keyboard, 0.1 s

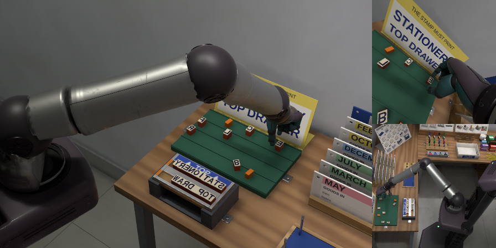R 216 1032 1090, -2 100 0, 50 1 87, 18, tips 16 24 124, 15 70 126, 7 44 74, -10 40 66, -21 39 59. Base. Camera 1087, -2 67 74, 100 3 0

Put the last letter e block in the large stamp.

> f1 e1 x1
